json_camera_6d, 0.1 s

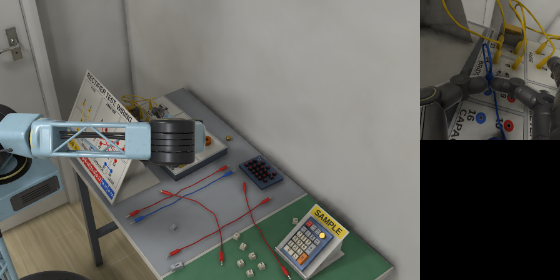R -232 -35 2004, -62 -3 78, 64 -60 48, 3, tips 0 -16 158, 30 93 177, 0 11 162, -30 94 177. Base. Camera 1358, 1 -76 -65
{"arm": {"position": [-0.232, -0.035, 2.004], "rotation": [-0.455, -0.799, -0.393, 0.640, -0.600, 0.480], "gripper": 0.003, "thumb": [0.000, -0.016, 0.158], "index": [0.030, 0.093, 0.177], "middle": [0.000, 0.011, 0.162], "ring": [-0.030, 0.094, 0.177]}, "base": [0.000, 0.000, 0.000]}

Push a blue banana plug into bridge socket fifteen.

{"arm": {"position": [-0.231, -0.032, 2.007], "rotation": [-0.453, -0.800, -0.394, 0.646, -0.599, 0.473], "gripper": 0.000, "thumb": [0.000, -0.007, 0.152], "index": [0.030, 0.094, 0.177], "middle": [0.000, -0.004, 0.153], "ring": [-0.030, 0.094, 0.177]}, "base": [0.000, 0.000, 0.000]}
